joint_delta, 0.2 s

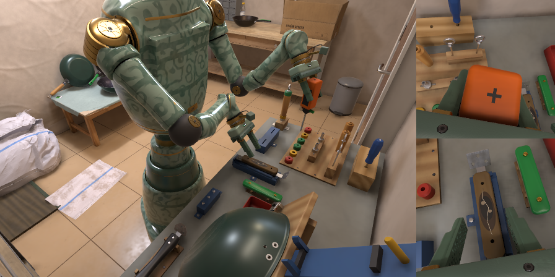R joints 58 2 -103 96 48 -113 -41, 398 59 106, 65 0 -76, 2 -100 2, 51. L joints 30 4 5 120 149 135 -65, 527 235 302, 60 -23 -77, -35 -94 1, 42. Torso joints 357. Base. Camera 667 -634 700, -46 66 -60, 82 57 0

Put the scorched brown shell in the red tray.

R520500519432541610412499 L500502499502499503500490 B500500500
